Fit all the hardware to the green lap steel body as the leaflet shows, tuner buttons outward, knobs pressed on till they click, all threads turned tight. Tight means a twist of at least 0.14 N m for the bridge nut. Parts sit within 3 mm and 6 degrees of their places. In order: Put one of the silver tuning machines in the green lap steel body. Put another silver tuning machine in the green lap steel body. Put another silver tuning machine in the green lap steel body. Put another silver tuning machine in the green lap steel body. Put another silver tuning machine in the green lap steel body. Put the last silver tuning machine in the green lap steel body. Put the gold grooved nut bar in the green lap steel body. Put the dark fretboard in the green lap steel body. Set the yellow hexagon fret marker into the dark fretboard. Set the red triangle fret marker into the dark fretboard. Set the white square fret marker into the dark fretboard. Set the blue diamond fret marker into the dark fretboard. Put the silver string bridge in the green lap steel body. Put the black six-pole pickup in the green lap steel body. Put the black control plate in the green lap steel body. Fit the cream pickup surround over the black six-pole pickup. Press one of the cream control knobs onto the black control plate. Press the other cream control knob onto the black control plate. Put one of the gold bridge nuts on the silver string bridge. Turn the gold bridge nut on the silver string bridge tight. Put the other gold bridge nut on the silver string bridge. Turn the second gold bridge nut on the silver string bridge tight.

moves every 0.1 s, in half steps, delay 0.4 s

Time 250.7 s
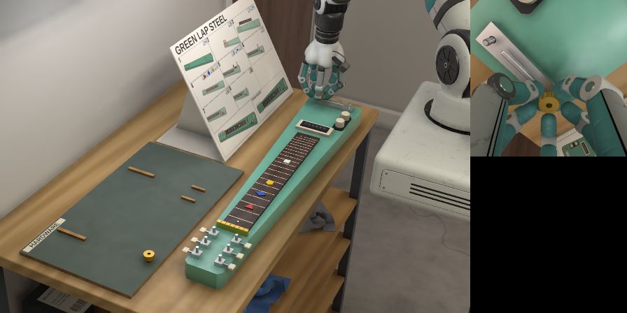C533 R565727683499600500410499544028t500478647i521494647m513518647r487518647l479493647e587593614

R501498497500394500500
R501498497502394499500
R501496497502394499500
R501496497500394500500
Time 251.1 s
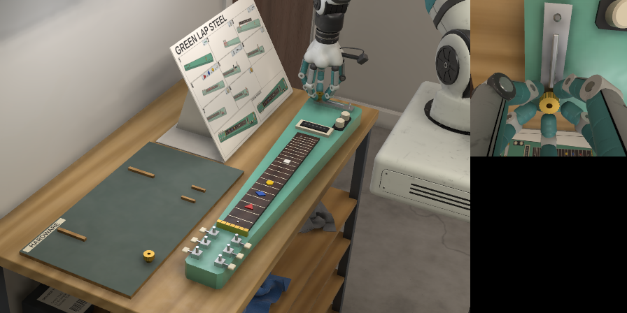C533 R565727683500600501406500466028t500478647i521494647m513518647r487518647l479493647e587593614

R499498498500394500500
R501498497502412499500
R501498497502454499500
R501498497500486500500
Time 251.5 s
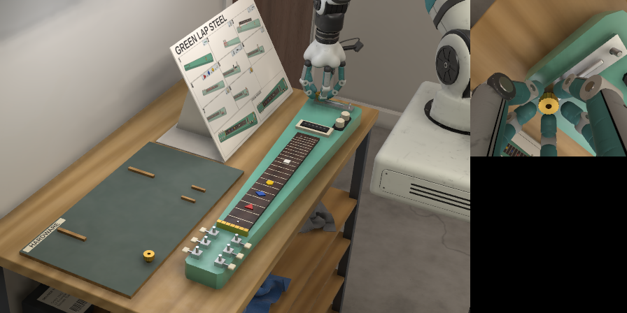C533 R565727683500600500457500410028t500478647i521494647m513518647r487518647l479493647e587593614

hold
hold
R501496497500506500500t500503500i497501500m498497500r503496499l503501500
R501496497500512500500t500505500i495501500m497496500r504495499l505502500
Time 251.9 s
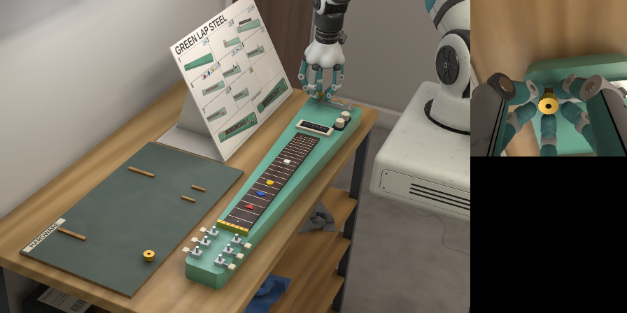C533 R565728683500600501506501400028t500478647i521494647m513518647r487518647l479493647e587592614

R501498497500520500500t500505500m497495500
R501498497500532500500t500505500i495501500m497495500r503496500l505502500
R499498498500562500500t500500499i495502500m497495500r499500500l505502500
R499498498500590500500t500502499i498501499m498497498r501497499l503501499
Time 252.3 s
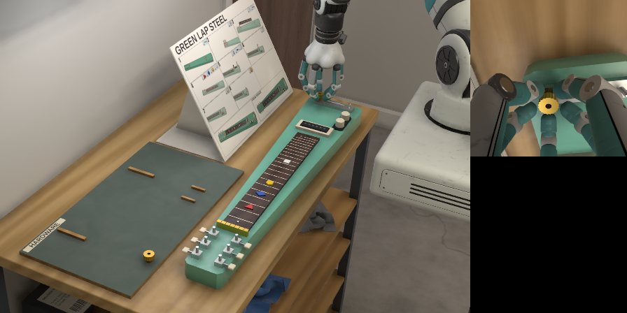C533 R565727683500600500503500400025t500480647i519494647m512517647r488516647l481493647e587593614

R501500497500604500500t500505497i494503496m494494495r504493496l507501496
R501500497500608500500t500509496i489505493m491491492r507489493l511502493
R501498497500608500500t500508496
R501498497500606500500
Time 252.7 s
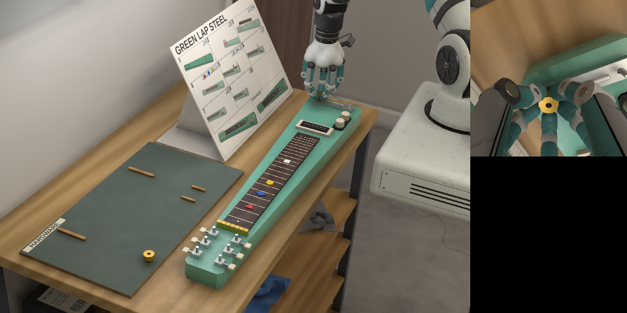C533 R565727683500600500469500405019t500483647i516494648m511513648r490515647l484495648e587593614

R501498497500606500500r507491494
R499498498500608500500t500507497
R499498498500608500500
R501498497500606500500
